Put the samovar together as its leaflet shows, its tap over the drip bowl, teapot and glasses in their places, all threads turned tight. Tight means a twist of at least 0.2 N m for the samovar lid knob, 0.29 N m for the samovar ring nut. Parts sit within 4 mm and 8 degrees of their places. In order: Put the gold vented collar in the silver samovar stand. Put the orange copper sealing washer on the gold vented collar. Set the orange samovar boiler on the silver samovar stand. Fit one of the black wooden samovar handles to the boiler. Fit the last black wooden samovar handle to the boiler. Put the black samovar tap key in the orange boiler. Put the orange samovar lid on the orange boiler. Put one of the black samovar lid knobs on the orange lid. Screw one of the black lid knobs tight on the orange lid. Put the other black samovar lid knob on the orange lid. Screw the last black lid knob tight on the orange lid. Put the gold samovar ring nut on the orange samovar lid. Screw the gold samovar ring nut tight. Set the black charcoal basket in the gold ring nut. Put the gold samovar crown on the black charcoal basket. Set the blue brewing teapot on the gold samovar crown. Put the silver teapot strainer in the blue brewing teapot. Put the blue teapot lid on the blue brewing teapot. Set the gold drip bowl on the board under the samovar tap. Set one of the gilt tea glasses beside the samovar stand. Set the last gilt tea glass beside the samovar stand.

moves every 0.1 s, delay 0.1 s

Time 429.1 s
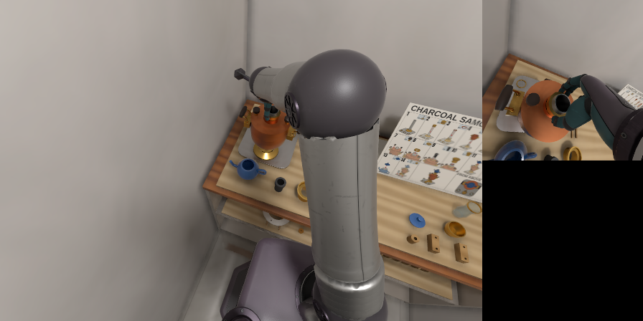C559 R533648392499600500568501574051t515513624i524580625m506579625r490540558l479540553e531544297

R500498499500553499500
R500498499500531499500
Rt505523496m500490498r499502499l500501499
R500498499500504499500
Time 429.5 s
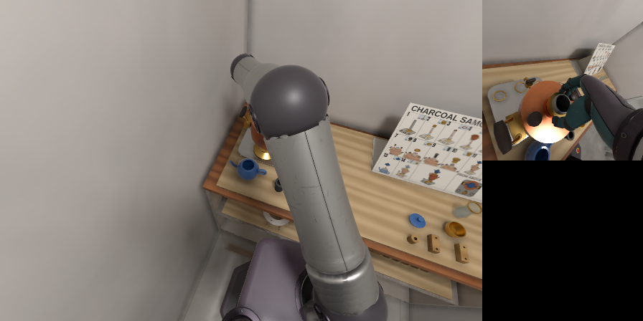C559 R533648391500600500596500527051t514513624i524580625m506579625r491541557l478541551e522553304

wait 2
R501498499
Rt502515498i499493499m500493498
R501498499500499500500t501504500i500498500m500498500
R501498500500493500500t500498500i500502500m500502500
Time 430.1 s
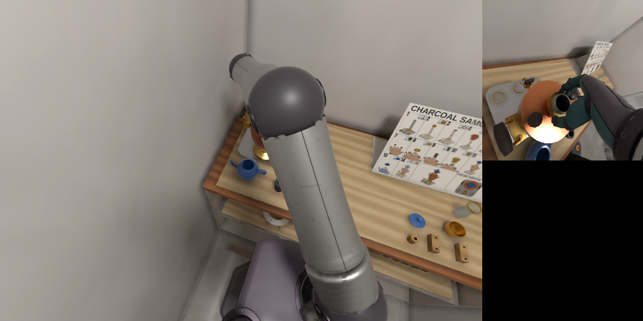C559 R533648391500600500597500525052t515513624i524580626m506580625r490542556l478542551e521554304

R501498500500474500500t500497500i500504500m500504500
R501498499500454500500t500494500i500507500m500507500r500500501l500500501
R501499498500439500500t500495500m500506500r500500503l500499504
R501499497500435500500t500496500i500503500r500499504l500499503
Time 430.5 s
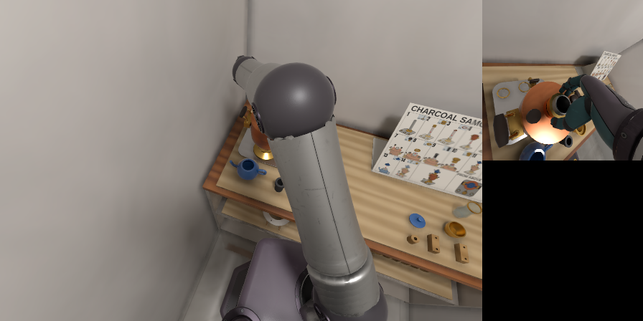C559 R533648392500600500588500547060t515509624i524584626m506584626r490543556l478542551e524550301

R500500497500436500500t500499500m500501500r500498507l501498505
R499500497500440501500t500501500r500499504l500500503
R499500497500445501500r500501504l500500503
R500499498501449501500r500500502l500500502
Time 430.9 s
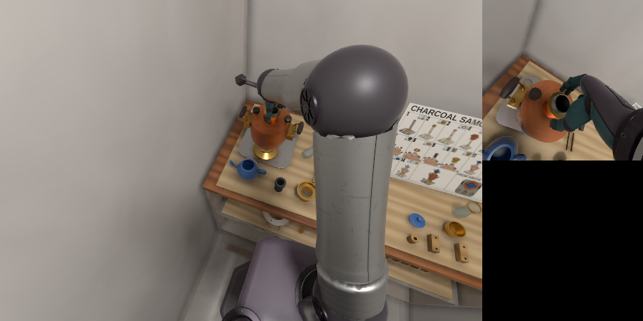C559 R533648392500600499534501594066t515506624i524587626m506587626r490541563l478540556e538541296

R501498499501452501500r500500502e585508508
R501498499501453501500e588518510
R501497500501453501500r500499501l501500501
R501497500501455502500r500499501
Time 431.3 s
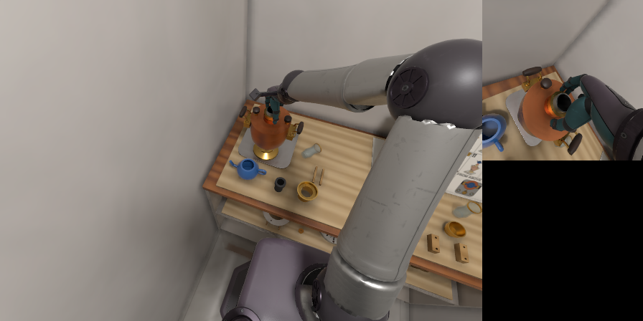C559 R533648391501600499477502597066t515506625i524587626m506587626r490541565l478540558e564542299

R501495500501467502500
R502495500501481502500l500499501
hold
hold
